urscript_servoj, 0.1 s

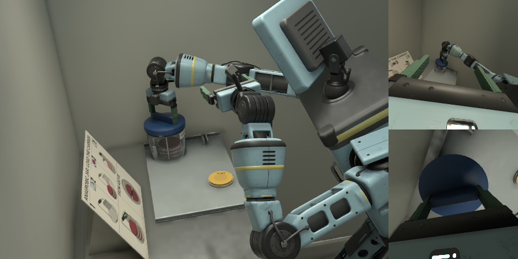R joints 115 42 -69 34 -107 99 122, 623 -530 164, 0 -1 -100, -75 66 0, 100. L joints 99 25 -25 122 -95 63 18, 422 21 513, 26 -96 -7, -96 -27 7, 110. Torso joints 400. Base. Camera 526 1376 1098, -1 -89 -46, -99 6 -10
servoj([2.0000, 0.7301, -1.2059, 0.5957, -1.8738, 1.7326, 2.1213]) # right
rq_move(23) # right
servoj([1.7360, 0.4369, -0.4321, 2.1222, -1.6651, 1.1057, 0.3093]) # left
rq_move(0) # left
set_torso([0.400])
set_base([0.000, 0.000, 0.0000])

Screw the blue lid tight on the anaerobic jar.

servoj([1.9714, 0.7157, -1.2072, 0.5653, -1.8726, 1.6935, 2.1371]) # right
rq_move(47) # right
servoj([1.7405, 0.4302, -0.4385, 2.1087, -1.6671, 1.1055, 0.3024]) # left
set_torso([0.399])
